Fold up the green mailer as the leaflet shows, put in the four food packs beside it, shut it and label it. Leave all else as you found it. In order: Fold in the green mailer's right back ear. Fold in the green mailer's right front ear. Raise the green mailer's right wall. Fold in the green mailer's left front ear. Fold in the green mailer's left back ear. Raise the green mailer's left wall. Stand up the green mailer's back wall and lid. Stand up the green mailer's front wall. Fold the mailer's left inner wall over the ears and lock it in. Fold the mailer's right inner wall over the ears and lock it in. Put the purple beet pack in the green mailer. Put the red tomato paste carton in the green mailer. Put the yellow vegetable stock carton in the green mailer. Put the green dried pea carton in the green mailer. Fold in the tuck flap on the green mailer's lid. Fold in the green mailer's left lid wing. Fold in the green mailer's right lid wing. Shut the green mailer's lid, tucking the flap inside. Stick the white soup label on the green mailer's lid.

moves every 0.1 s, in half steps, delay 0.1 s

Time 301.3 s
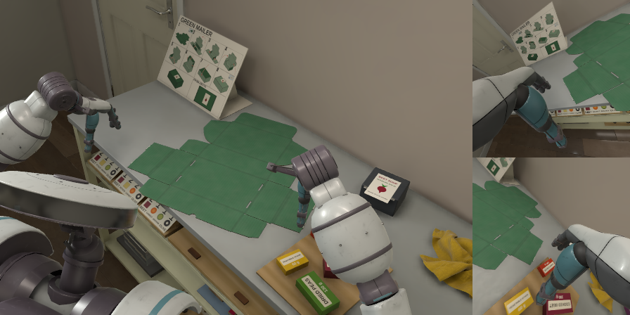C539 R556722473501600500542500591119t521486652i530630654m506630655e589729363 L396730556500600500458500409119t521513652i530370654m506370654e305744489

hold
R500494500 L500494500
R498482499e501474493 L500482500e501486498
R498468499e500454487 L500468500e501470496
R500454497e500442487 L498454499e501456496
R500448497e501442493 L500446497e503454500
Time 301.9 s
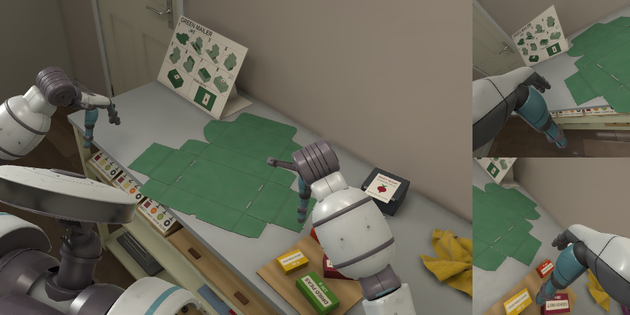C539 R556716473501600500542500591119t521486652i530630654m506630655e589724362 L396724556500600500458500409119t521513652i530370654m506370654e306740489

R500442500e500444497 L500442500e506454502
R502450501e498450496 L502452501e503458500
R502456501e498454496 L500456500e502458497
R500458500501500498500e498454496 L500456500e502460497
R500456500e498452496 L500456500501500498500e502458497
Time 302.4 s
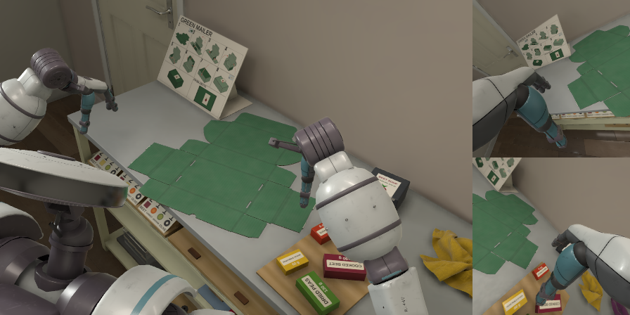C539 R556702473501600500542500591119t521486652i530630654m506630655e589710361 L396710555500600500458500409119t521513652i530370654m506370654e307728489

R500458500e499454494 L500460500e500460497
R500462500e498458496 L500462500e501464498
R499464502e498460496 L502464501e504466498
R500470503499500502500e498460493 L502470501e502466497
R502480501e497466490 L500480500499500502500e499472494
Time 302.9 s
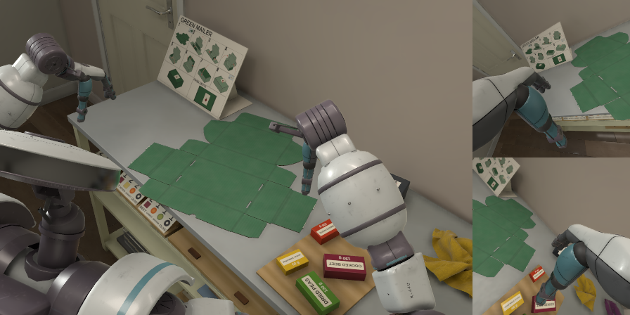C539 R556692473501600501542499591119t521486652i530630654m506630655e588698360 L397700556501600501458501409119t521513652i530370654m506370654e307718488

R500494500e499484492 L500496500
R500502500
hold
hold
hold
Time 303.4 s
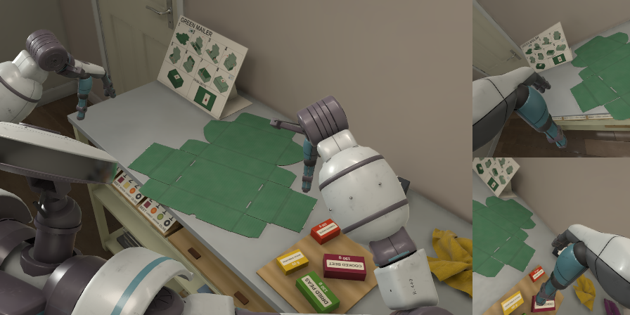C539 R556691473501600500542500591119t521486652i530630654m506630655e588693359 L397699556500600500458500409119t521513652i530370654m506370654e307714487

B501501500
B506506498
B515514496
B524521494
B528525494
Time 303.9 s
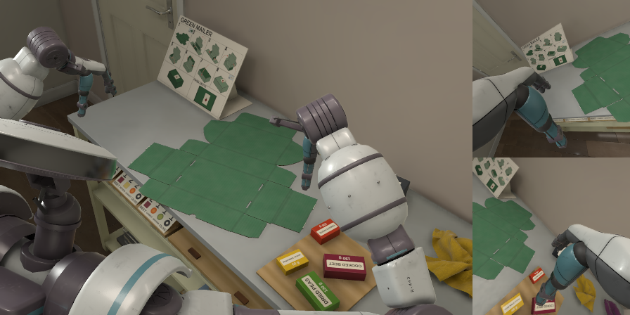C539 R556690476501600501543499590119t521486652i530630654m506630655e587693361 L397697560500600501458501409119t521514652i530370654m506370654e307714492

B527524494
B520518495
B510509497
hold
hold
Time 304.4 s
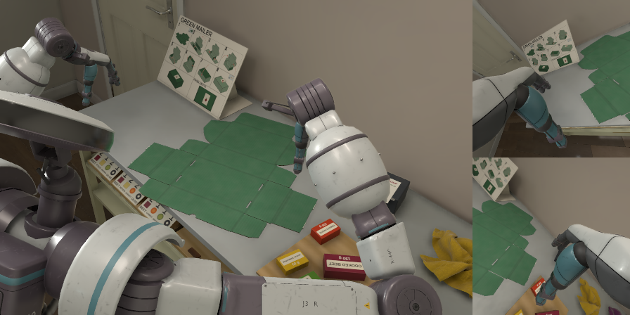C539 R553691490501600500544500590119t521486652i530630654m506630655e583693374 L396699576500600500456500410119t521513652i530370654m506370654e305714509

hold
hold
hold
hold
hold
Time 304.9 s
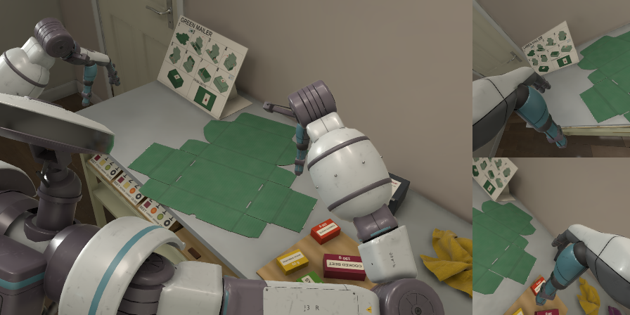C539 R554691488501600500544500590119t521486652i530630654m506630655e583693373 L396699575500600500456500410119t521514652i530370654m506370654e305714508

hold
hold
hold
hold
R496502502500500503500
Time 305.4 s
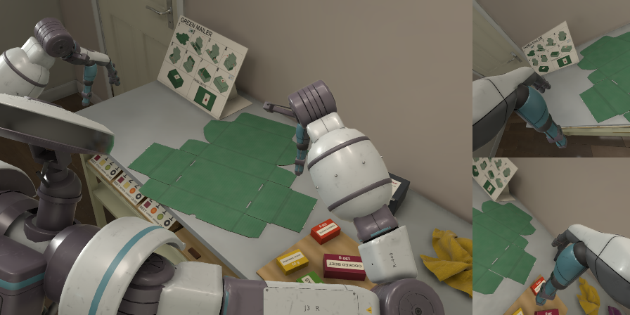C539 R554690488501600500544500590119t521486652i530630654m506630655e583693373 L396699574500600500456500410119t521514652i530370654m506370654e305714508

R492506507501500506500
R487510510501500511500
R482512513503500515500e500502497
R478516515503500518500e501500493
R472518519503500522500e501502496
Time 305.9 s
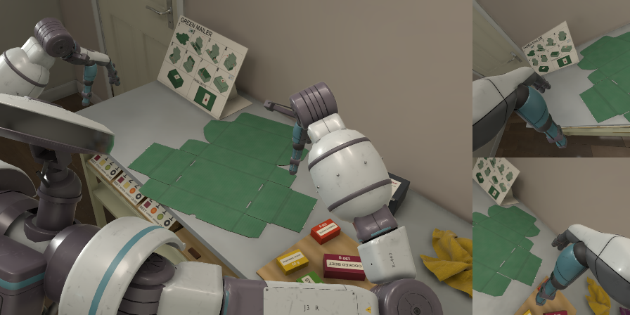C539 R550693491492600501544503590119t521486652i530630654m506630655e583694374 L396698574500600500456500410119t521514652i530370654m506370654e305714508

R467520522503500528500e499508502
R463518524504502534500e498510499
R459520526503504538500e497512500
R455518528502506542500e498512499
R452516531503508548500e498512499
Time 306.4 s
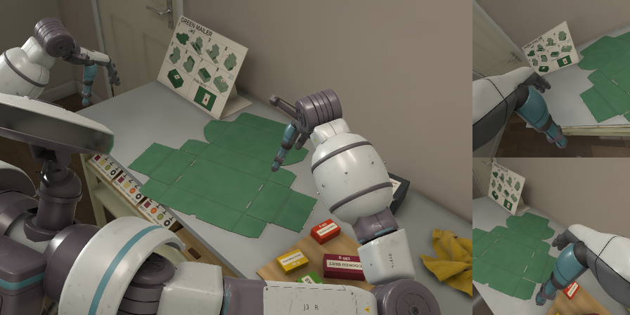C539 R539698497463593503543514589119t521486652i530630654m506630655e582696374 L396698574500600500456500410119t521514652i530370654m506370654e305714508

R451512533502510552500e498516496
R451508533501512557500e497516498
R454504535498516560500e497516498
R460498537496520566500e496518499
R468492541494522572500e496516499
